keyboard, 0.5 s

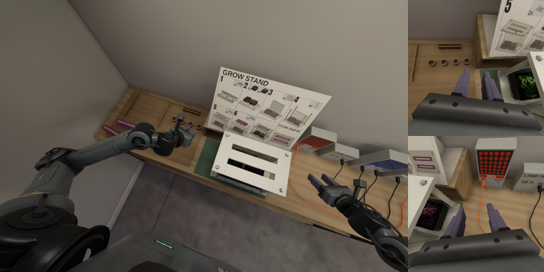R 497 649 57, 0 71 71, 100 0 0, 50. L -62 635 272, 37 75 55, 84 -1 -55, 30. Base. Head 20 69. Camera 854, 0 93 36, 100 0 0

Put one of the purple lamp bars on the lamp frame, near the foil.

L> a75 f24 w30 k1 q21
